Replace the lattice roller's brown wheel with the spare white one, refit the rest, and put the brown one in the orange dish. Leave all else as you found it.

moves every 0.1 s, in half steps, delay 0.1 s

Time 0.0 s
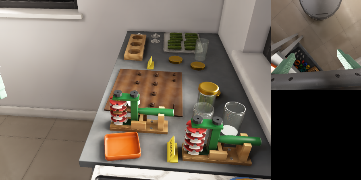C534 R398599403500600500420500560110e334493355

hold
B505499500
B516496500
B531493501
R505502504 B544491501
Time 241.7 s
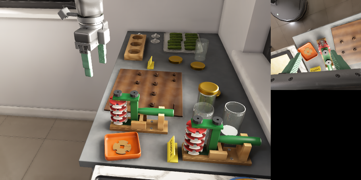C534 R474587414501600500534499594080e389500390

hold
hold
hold
hold
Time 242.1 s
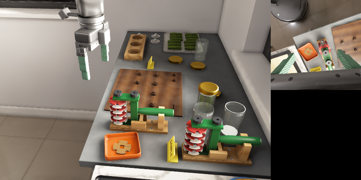C534 R474587414500600500534500594110e389500390

hold
hold
R497498500
hold
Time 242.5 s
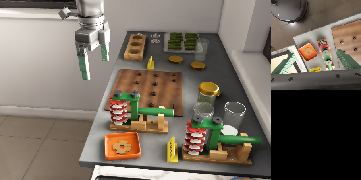C534 R474587414500600500534500594110e389500390

hold
hold
hold
hold
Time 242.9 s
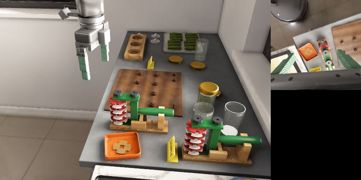C534 R474587414500600500534500594110e389500390

done
